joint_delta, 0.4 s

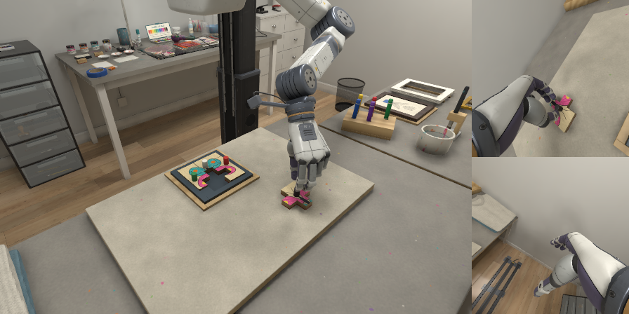R joints 107 11 -71 87 -111 103 -111, 558 29 578, 0 0 -100, 100 0 0, 96, tips 15 -12 123, 21 106 124, 4 106 125, -13 107 122, -28 104 102. L joints -43 35 36 106 19 -57 53, 258 623 81, 0 0 -100, -50 -87 0, 25, tips 15 -27 124, 24 -67 125, 7 -67 125, -10 -40 66, -21 -39 59. Torso joints 840. Camera 702 919 509, -54 -62 -57, -75 66 -2

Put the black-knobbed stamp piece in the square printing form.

R499500500500500500500500 L501498498496498506499499t500500500i500500500m500500500r500500499l500500500
